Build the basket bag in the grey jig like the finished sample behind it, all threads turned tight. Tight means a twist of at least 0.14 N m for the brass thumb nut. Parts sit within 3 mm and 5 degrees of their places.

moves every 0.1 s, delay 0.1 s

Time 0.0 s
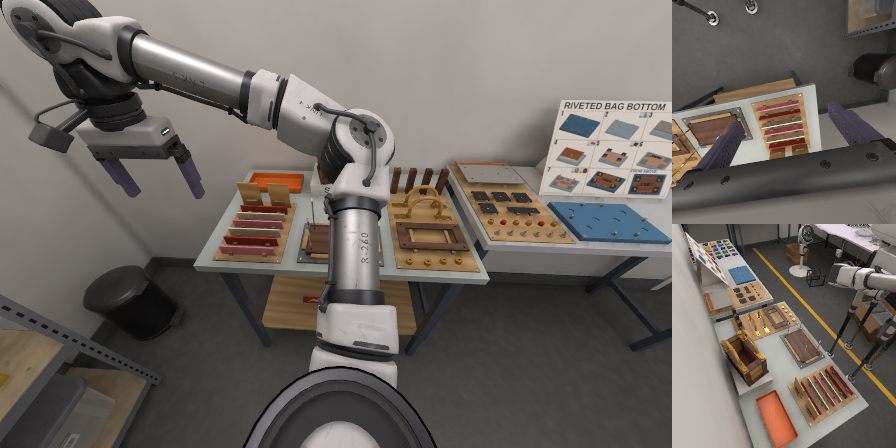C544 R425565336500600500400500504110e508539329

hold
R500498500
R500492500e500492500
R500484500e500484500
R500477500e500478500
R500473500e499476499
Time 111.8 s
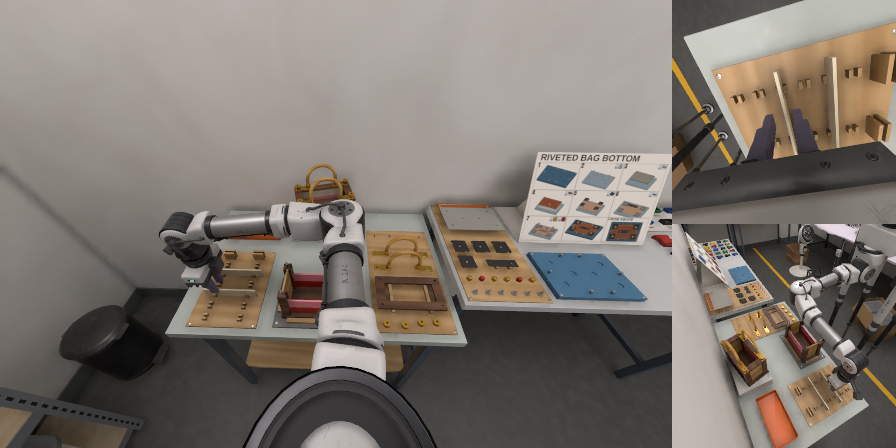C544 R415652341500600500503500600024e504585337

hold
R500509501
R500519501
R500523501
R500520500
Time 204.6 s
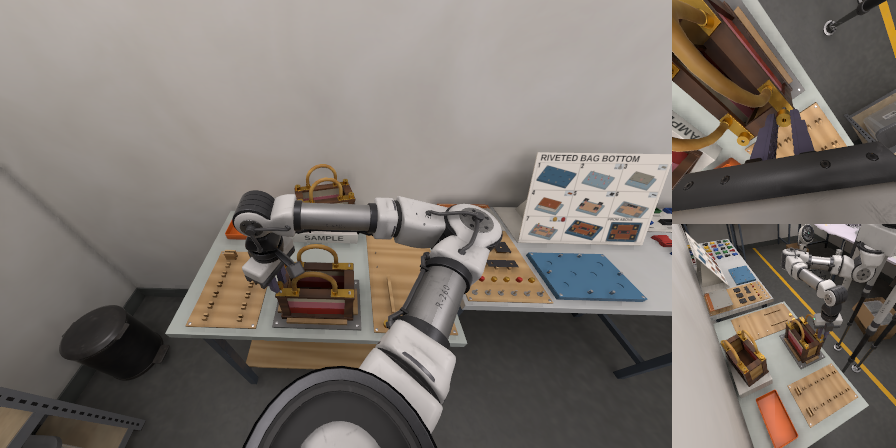C544 R466627326500600500455500411018e556574319

R500506500
R500506500
R500506500
R500506500
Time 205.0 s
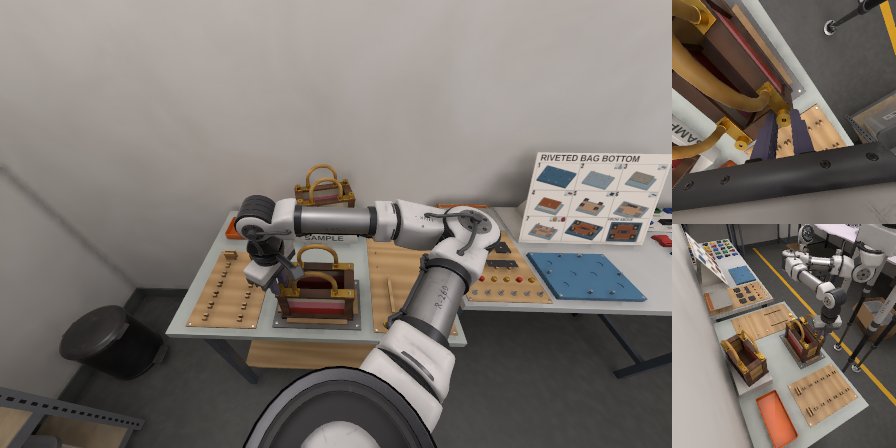C544 R466629326500600500455500411018e556575319

R500506500
R500506500
R500504500
R500500500
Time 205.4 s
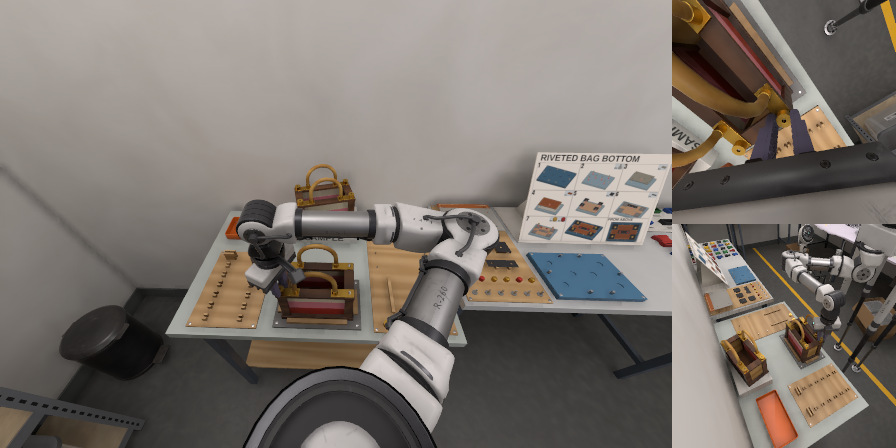C544 R466631326500600500455500411018e556576319

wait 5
R500500500500501500500
R500500500500507500500
R500500500500516500500
R500501500500533500500
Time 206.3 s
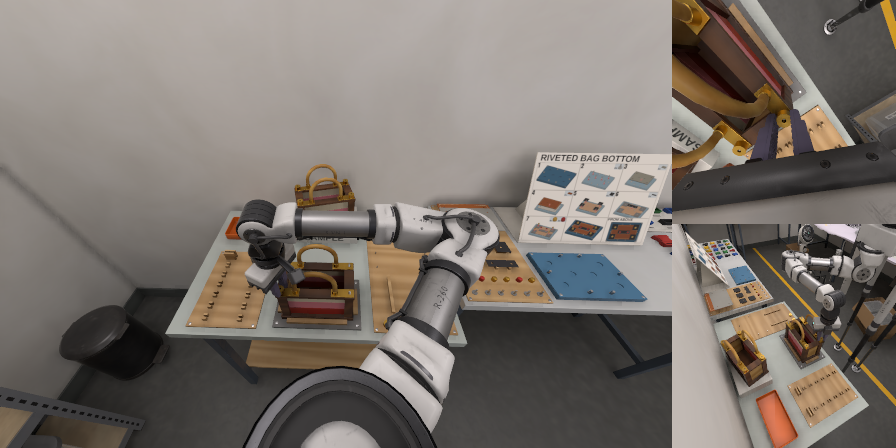C544 R466631326500600500452500412018e556576319

R500501500500548500500
R500501500500555500500
R501501500500557500500e502500499
R501501500500557500500
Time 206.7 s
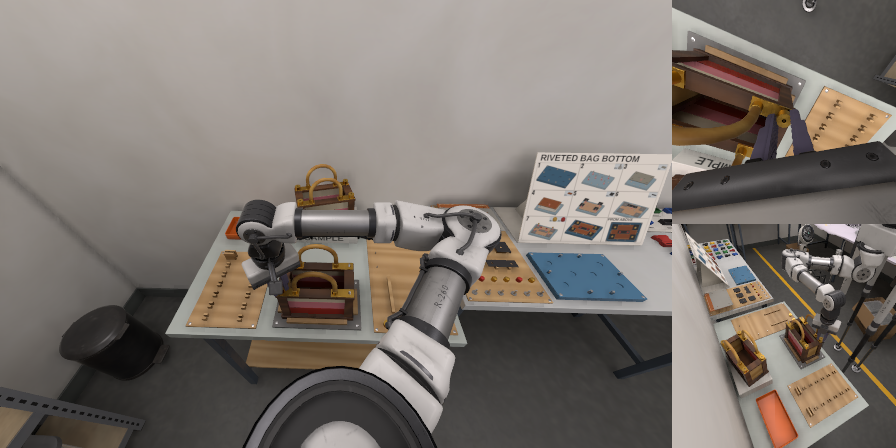C544 R466631326500600500411500453018e556574319

R501501500500557500500
R500501500500557500500
R500501500500558500500
R501501500500558500500
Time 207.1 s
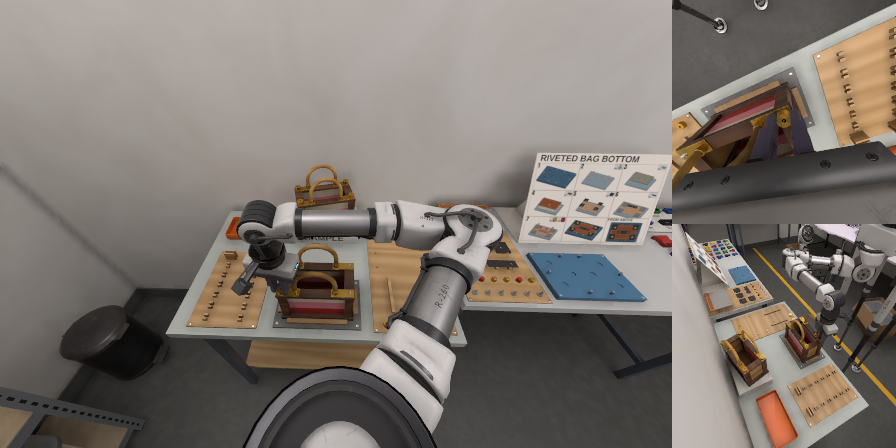C544 R466632326500600500409500541018e556573319

R501501500500557500500
R501501500500557500500e502499499
R501501500500557500500
R501501500500558500500
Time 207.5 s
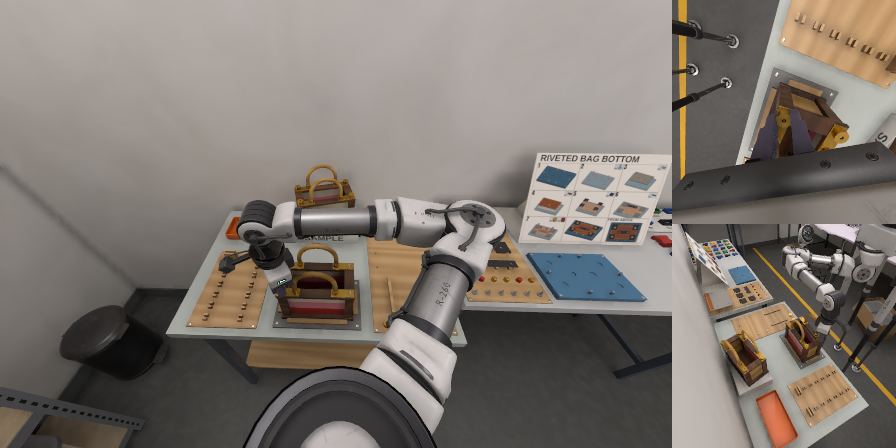C544 R466632326500600500457500590018e556572319

R501501500500557500500
R501501500500557500500
R501501500500557500500
R501501500499558500500e501497499
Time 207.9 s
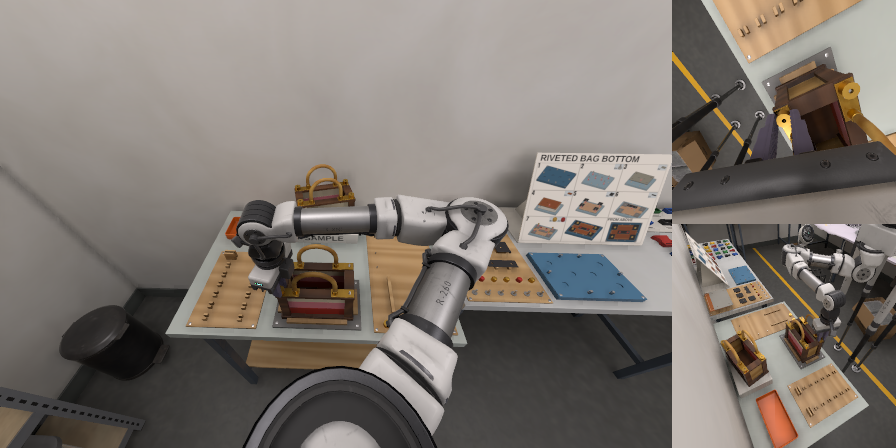C544 R466631326500600500544500590018e556569318

R501501500499558500500
R501501500500557500500
R501501500500557500500
R501501500500557500500e498497500
